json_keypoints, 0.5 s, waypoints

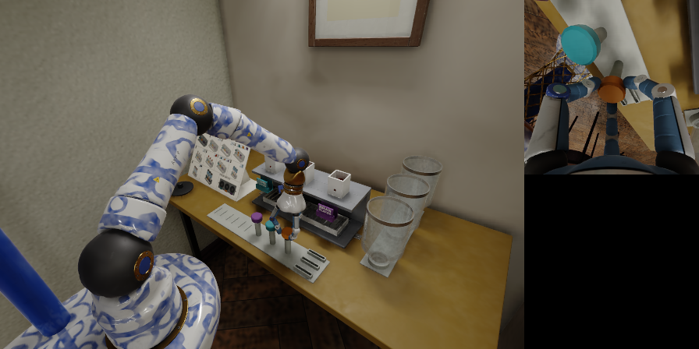R 514 -43 100, -22 2 -98, 41 -90 -11, 37, tips 0 -26 146, 24 14 146, -22 13 146. Base. Camera -14 -400 716, 65 55 -52, 60 -79 -8
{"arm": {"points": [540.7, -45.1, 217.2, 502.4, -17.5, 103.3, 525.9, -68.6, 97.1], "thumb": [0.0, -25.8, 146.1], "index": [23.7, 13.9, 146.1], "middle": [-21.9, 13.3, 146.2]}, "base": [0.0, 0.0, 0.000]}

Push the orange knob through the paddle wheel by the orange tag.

{"arm": {"points": [541.1, -44.0, 278.7, 505.8, -23.0, 164.0, 523.2, -60.9, 159.4], "thumb": [0.0, -10.8, 140.1], "index": [4.7, 3.4, 137.1], "middle": [-3.9, 0.7, 137.2]}, "base": [0.2, 0.0, 0.000]}
